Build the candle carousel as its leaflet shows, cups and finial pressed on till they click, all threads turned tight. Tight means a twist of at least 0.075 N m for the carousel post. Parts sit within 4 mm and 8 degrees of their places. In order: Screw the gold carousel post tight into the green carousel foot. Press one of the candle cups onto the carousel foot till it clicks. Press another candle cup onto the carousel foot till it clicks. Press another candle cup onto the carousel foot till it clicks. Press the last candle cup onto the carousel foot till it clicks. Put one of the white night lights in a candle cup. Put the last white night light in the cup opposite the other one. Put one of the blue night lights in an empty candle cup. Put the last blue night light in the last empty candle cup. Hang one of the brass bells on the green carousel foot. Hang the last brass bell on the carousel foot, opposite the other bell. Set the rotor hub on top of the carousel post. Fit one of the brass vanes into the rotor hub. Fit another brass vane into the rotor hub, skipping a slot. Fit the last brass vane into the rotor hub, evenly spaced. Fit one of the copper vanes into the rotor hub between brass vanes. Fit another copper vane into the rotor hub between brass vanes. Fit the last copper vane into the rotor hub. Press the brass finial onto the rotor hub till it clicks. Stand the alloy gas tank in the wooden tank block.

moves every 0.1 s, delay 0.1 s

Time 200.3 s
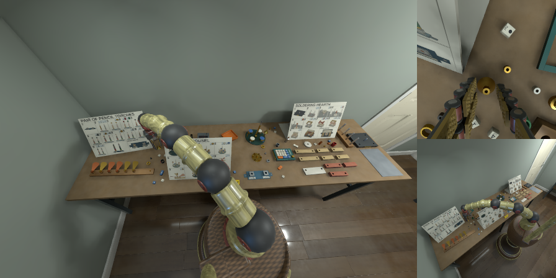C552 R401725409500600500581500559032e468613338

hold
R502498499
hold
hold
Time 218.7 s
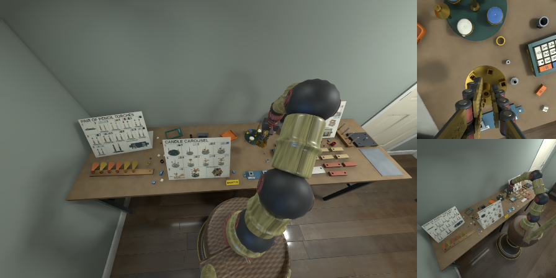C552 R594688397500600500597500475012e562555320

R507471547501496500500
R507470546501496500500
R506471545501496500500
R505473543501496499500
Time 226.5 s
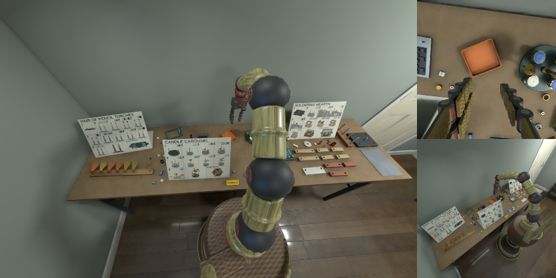C552 R546676430501600501597499524045e542561334

R435501491499484501500
R435500490500484500500
R435500490500484500500
R435500490500484501500
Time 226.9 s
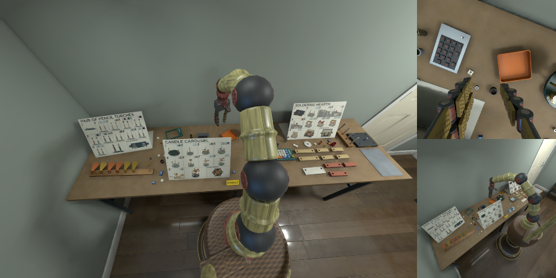C552 R519677426501600501589499546045e530560332

R436500491500484501500
R436501492500484501500
R436501491500485501500
R437502491499485501500
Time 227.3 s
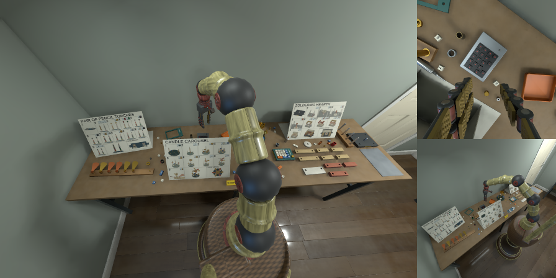C552 R492678423501600501576498565045e518562332

R437500492500484501500
R437501491500484501500
R436500491500484501500
R437501491500484501500
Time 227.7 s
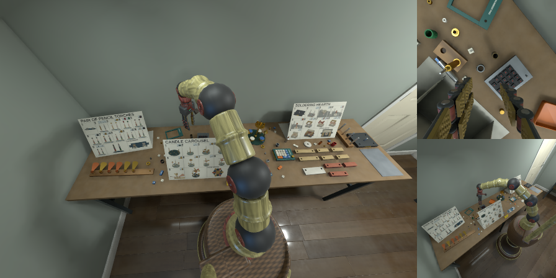C552 R465679420501600500559499581045e506566332

R437501492500484501500
R437501492500485501500
R438501490500485501500
R439501487500484501500
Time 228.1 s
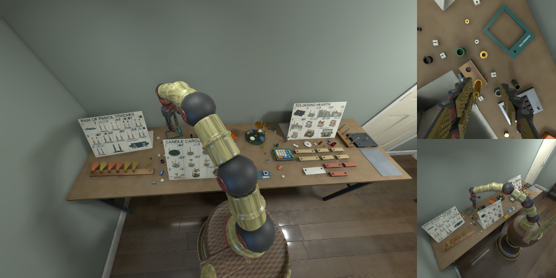C552 R438680417501600500539499592045e492574333

R443501481500480502500
R449501474500475502500
R456499466500469501500
R462499459500465501500
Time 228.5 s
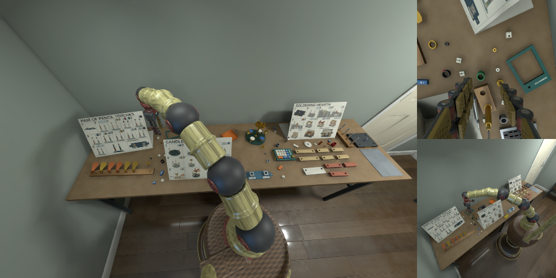C552 R414681409501600500511500599045e480582331

R465500454500464501500
R466500453500464501500
R465500453500463500500
R465500453499463500500
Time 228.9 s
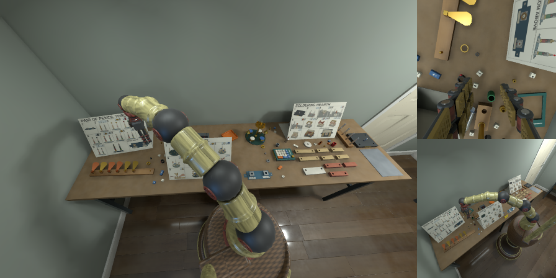C552 R398682392500600501460499592045e472581323

R466501453499464500500
R466500454499464501500
R468503455499463501500
R471507458499463501500
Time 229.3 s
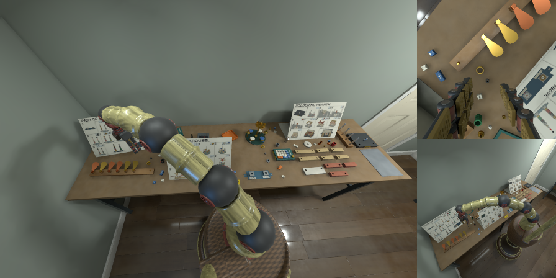C552 R382683372501600501419500559045e465581314

R476520466500468500500
R482535474500474500500
R491545484499481500500
R497545493499486501500
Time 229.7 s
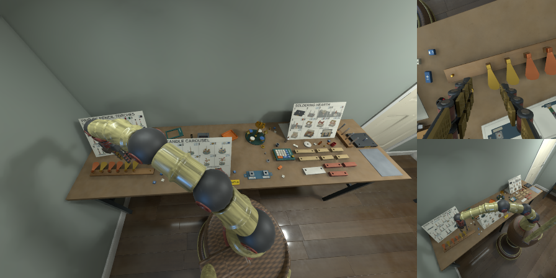C552 R371692359501600501401501516045e457587309

R502537499500491501500
R503528500500494501500
R502517500500496501500
R502512499500498501500
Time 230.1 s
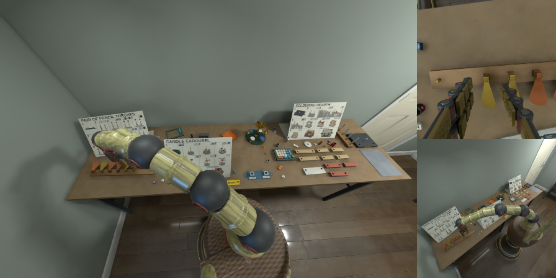C552 R370708357501600500400501500045e454595309

R501506499500499501500
R502504499
hold
hold
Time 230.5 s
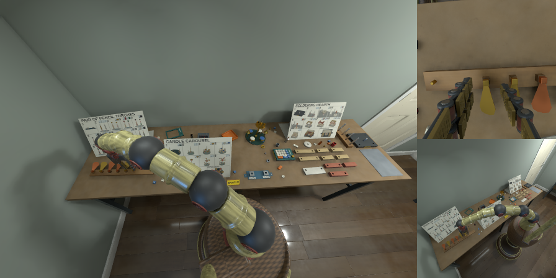C552 R370713357500600500400500497045e453597310

hold
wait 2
R503498500
R504498500
hold
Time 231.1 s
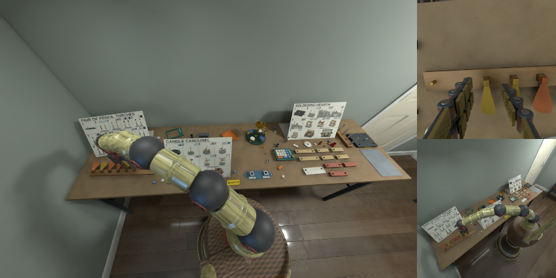C552 R371713357500600500400500497045e454597310

hold
hold
R500505499500499500483
R500512498
R501517498
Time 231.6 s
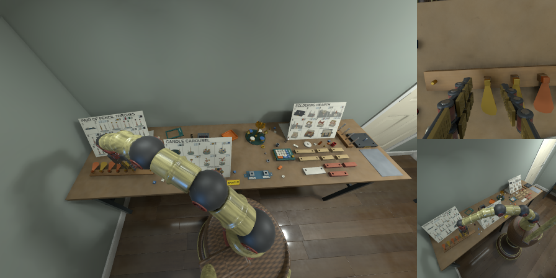C552 R371714357500600500400500497045e453598310

R501515499
R502510499
R502504499
R502500499
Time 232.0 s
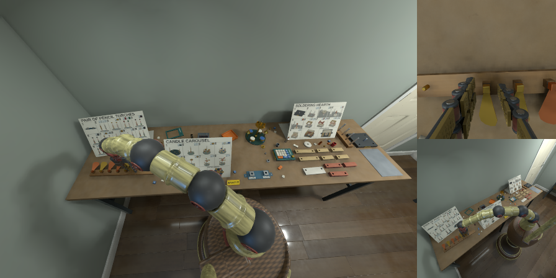C552 R371721356501600500400501497032e452602311

hold
hold
R501498500500500501480
hold
hold
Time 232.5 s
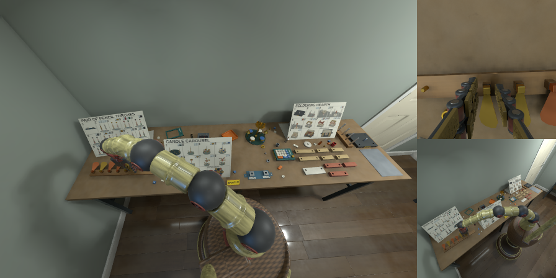C552 R371721357500600500400500497028e452602311

hold
hold
hold
hold
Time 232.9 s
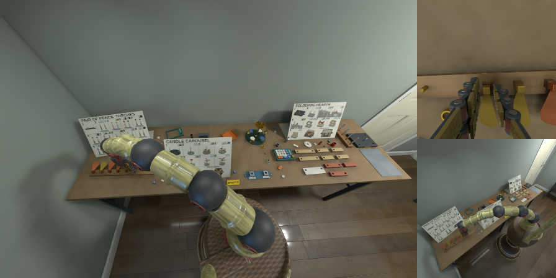C552 R371721357500600500400500497018e452602311

hold
hold
hold
R501497499501500499500
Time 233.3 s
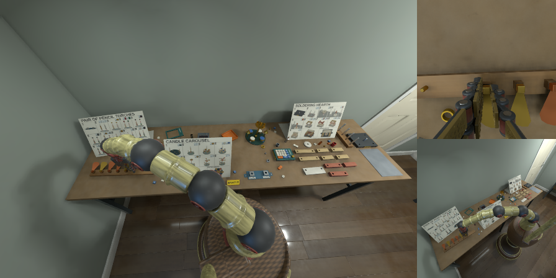C552 R371721357500600500400500497011e452602311

R501495498503500499500
R501492498503501499500
R501488499
R502487499
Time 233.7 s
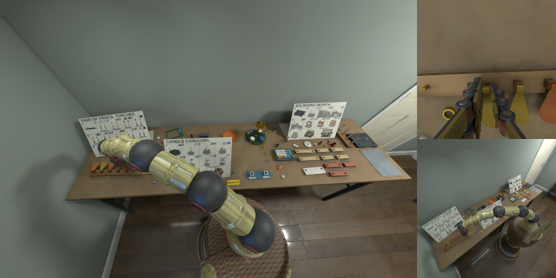C552 R371720356501600503400502498011e452601309

R502487499
R502490499
hold
hold
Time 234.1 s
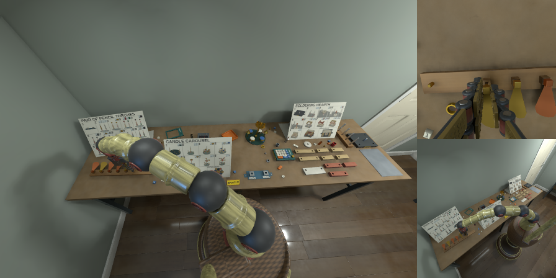C552 R370716356501600503400501498011e453599309

R501498500
hold
R502493499
R502484499
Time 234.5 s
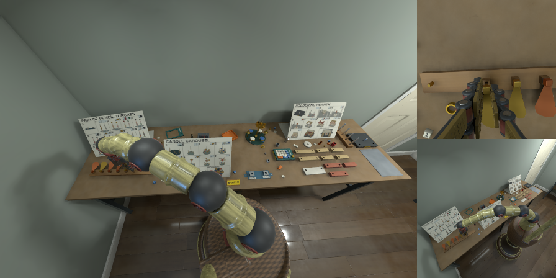C552 R370716356501600503400502498011e453599309

R501469499
R501453499
R504443503
R511439511500501500500
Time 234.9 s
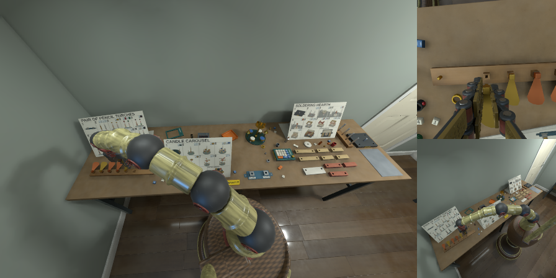C552 R371702356501600503400501497011e455592308

R521449524500504500500
R532466538500509500500
R540484548499511500500
R543491552499511500500
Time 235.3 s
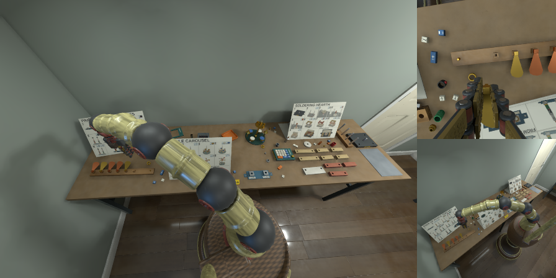C552 R380685368501600503400500506011e462581311

R544493551500511500500
R544493550501511500500
R543492550501511500500
R543492551500511500500
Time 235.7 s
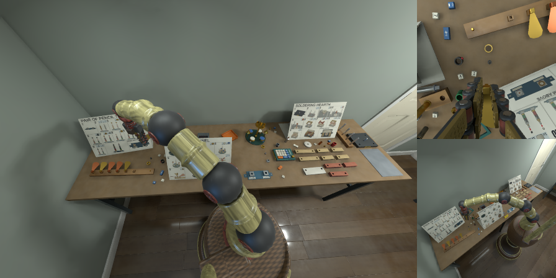C552 R397683389500600502402500522011e471579320

R545493549500511500500
R549494545501511500500
R554493537501511500500
R560491527501511500500
